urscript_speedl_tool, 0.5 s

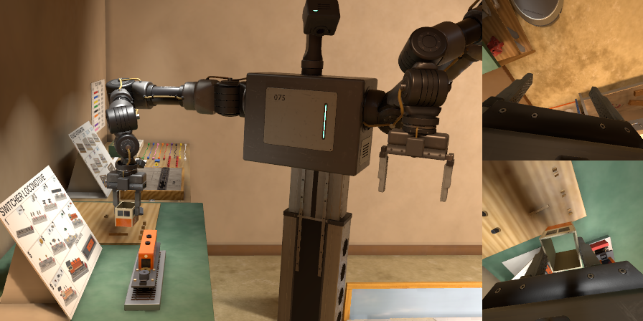R -334 486 1474, 0 100 0, 100 0 -8, 53. L 361 256 981, 0 100 0, 89 0 -45, 110. Base. Camera 605, 1 21 98, 100 -4 0

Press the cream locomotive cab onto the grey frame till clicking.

speedl(in_tool([-0.209, 0.093, -0.065, 0.00, 0.01, -0.14]), a=5) # right
rq_move(159) # right
speedl(in_tool([0.000, 0.000, 0.000, 0.00, 0.00, 0.00]), a=5) # left
rq_move(0) # left
set_base([0.000, 0.000, 0.000])
